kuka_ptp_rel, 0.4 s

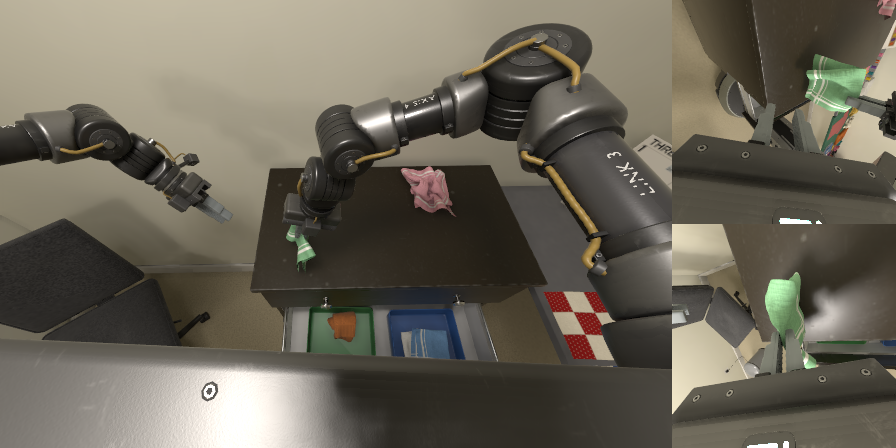R joints 95 -2 -108 103 -53 -6 9, 429 97 533, 4 33 -94, 7 -94 -33, 7. L joints 91 56 -113 95 -49 34 -61, 474 299 524, -16 -62 -77, -20 -74 64, 26. Torso joints 934. Base. Camera 120 3 1054, 54 2 -84, 4 -100 0

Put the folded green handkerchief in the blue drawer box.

R: PTP_REL {A1 -0.33, A2 2.24, A3 0.29, A4 6.59, A5 0.21, A6 -4.36, A7 2.81}
R: GRIP(5.2)
L: PTP_REL {A1 0.03, A2 0.02, A3 0.05, A4 0.18, A5 0.00, A6 -0.13, A7 0.14}
